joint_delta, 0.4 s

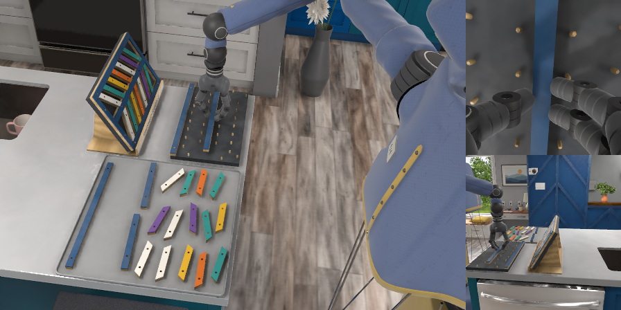R joints 106 71 -124 101 -71 1 -62, 649 -608 979, -1 0 -100, -100 -1 1, 14, tips 0 -21 176, 15 16 178, -15 16 178. Torso joints 843. Base. Camera 483 885 2149, 4 -74 -67, -99 -11 6

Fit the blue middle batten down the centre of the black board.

R499503501504503494506486t500514495i500490497m500490496 B500500500
